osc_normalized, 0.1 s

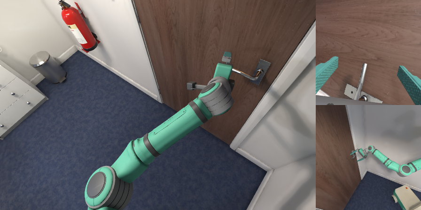R 486 819 1072, 35 75 -56, 29 48 83, 128. Camera 281 377 1655, -10 50 -86, 98 -9 -17

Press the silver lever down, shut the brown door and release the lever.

done
